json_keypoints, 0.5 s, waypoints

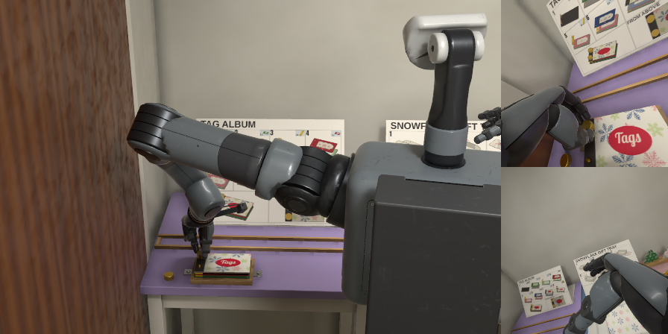R 490 -92 1213, 12 86 -50, 99 -15 -1, 96, tips 17 -13 122, 29 106 123, 6 107 125, -18 107 121. L 437 541 853, 0 0 -100, -81 -58 1, 17, tips 17 -30 123, 25 -63 124, 6 -63 125, -13 -42 57. Base. Camera -1015 39 1787, 88 23 -42, 25 -97 -1
{"right": {"points": [474.8, -194.9, 1273.2, 432.3, -83.7, 1213.2, 547.0, -100.8, 1212.4], "thumb": [16.8, -12.7, 121.9], "index": [29.1, 106.0, 123.5], "middle": [5.6, 107.0, 124.6], "ring": [-18.0, 106.8, 121.1]}, "left": {"points": [437.5, 541.9, 973.5, 422.0, 530.8, 853.6, 451.8, 552.1, 853.4], "thumb": [17.1, -30.1, 123.2], "index": [25.0, -63.0, 124.2], "middle": [5.6, -63.4, 125.0], "ring": [-13.5, -42.0, 57.1]}, "base": [0.0, 0.0, 0.000]}

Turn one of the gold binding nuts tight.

{"right": {"points": [475.6, -194.3, 1273.6, 433.0, -83.1, 1213.6, 547.7, -100.2, 1212.7]}, "left": {"points": [439.2, 542.7, 973.5, 427.1, 526.5, 853.6, 450.6, 557.4, 853.3], "thumb": [17.1, -29.0, 123.2], "index": [25.0, -64.0, 124.2], "middle": [5.6, -64.5, 125.0], "ring": [-13.3, -41.3, 57.6]}, "base": [0.0, 0.1, 0.000]}
